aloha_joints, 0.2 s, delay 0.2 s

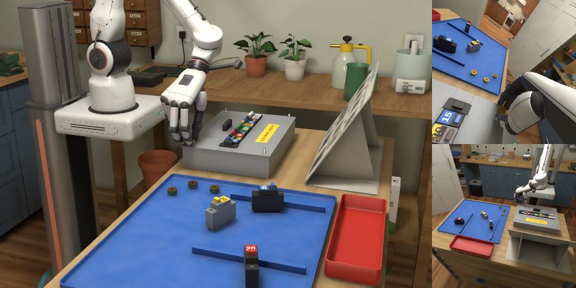R joints 5 4 135 -64 67 110, 412 -166 95, 0 0 -100, -22 -98 0, 18, tips 23 46 176, 33 85 176, 9 85 176, -15 61 79, -31 59 72. Torso joints 578. Base. Camera 953 -1416 599, -32 88 -36, 94 34 -2
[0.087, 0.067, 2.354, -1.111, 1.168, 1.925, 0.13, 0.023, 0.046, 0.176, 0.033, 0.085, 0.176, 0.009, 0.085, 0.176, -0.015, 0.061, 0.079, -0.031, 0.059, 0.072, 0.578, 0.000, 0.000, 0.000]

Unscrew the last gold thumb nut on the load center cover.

[0.148, 0.260, 2.103, -0.936, 1.522, 2.115, 0.17, 0.023, 0.044, 0.176, 0.033, 0.087, 0.177, 0.009, 0.088, 0.176, -0.015, 0.062, 0.079, -0.030, 0.059, 0.073, 0.578, 0.000, 0.000, 0.000]
